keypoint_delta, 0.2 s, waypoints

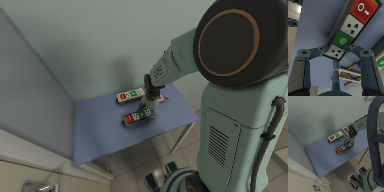R 24 568 370, -8 100 5, -34 -7 94, 46, tips 0 -30 145, 28 15 146, -28 15 146. Base. Camera 630, 0 76 66, 100 0 0

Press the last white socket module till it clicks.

R494492511507499494504501503t500498500i501501500m500500500
